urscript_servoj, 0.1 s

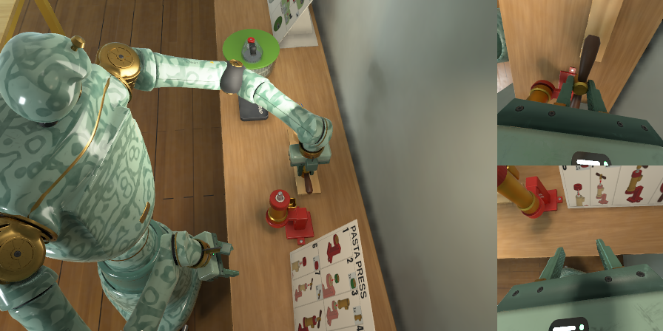R joints 46 34 -73 126 52 -97 -97, 403 -57 176, 50 26 -82, 46 -89 0, 60. L joints 66 34 -62 73 101 -114 -1, 550 262 185, 0 1 -100, 95 32 1, 25. Torso joints 409. Camera 533 -356 1198, -13 50 -85, 97 24 -1
servoj([0.8025, 0.5882, -1.2825, 2.1942, 0.9067, -1.6872, -1.6889]) # right
rq_move(116) # right
servoj([1.1440, 0.5894, -1.0816, 1.2772, 1.7703, -1.9949, -0.0090]) # left
rq_move(196) # left
set_torso([0.409])

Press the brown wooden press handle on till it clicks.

servoj([1.2373, 0.5753, -1.1206, 1.3613, 1.9173, -2.1201, 0.1702]) # left
rq_move(219) # left
